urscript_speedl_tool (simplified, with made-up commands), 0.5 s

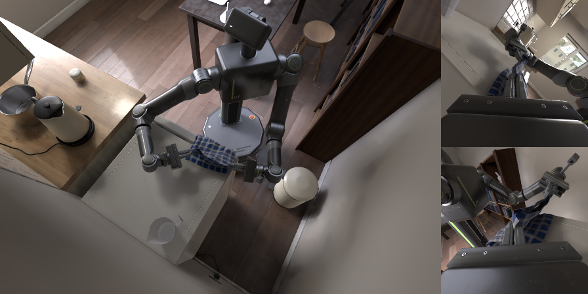R -116 1017 420, 92 16 35, 32 17 -93, 2. L 57 1017 349, -97 7 22, 13 -62 78, 3. Camera 1103, 1 92 40, 100 -1 0

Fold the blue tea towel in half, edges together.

right: speedl(in_tool([-0.029, 0.048, -0.044, -0.41, 0.00, 0.50]), a=5)
right: rq_move(255)
left: speedl(in_tool([0.004, -0.050, 0.014, 0.16, -0.04, -0.28]), a=5)
left: rq_move(255)
